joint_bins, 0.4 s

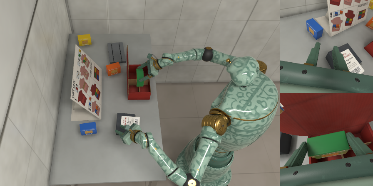R joints 85 0 -74 69 -145 63 10, 638 142 1029, 55 53 -65, 69 -72 -1, 95. L joints -38 65 55 119 81 -53 -154, 462 528 1045, 85 2 -53, 2 -100 0, 31. Torso joints 308. Base. Camera 16 994 2352, 33 -46 -83, -76 -65 5

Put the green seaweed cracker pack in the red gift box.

125 99 129 82 133 109 118 209 128 128 128 129 127 127 129 71 128 128 128 128
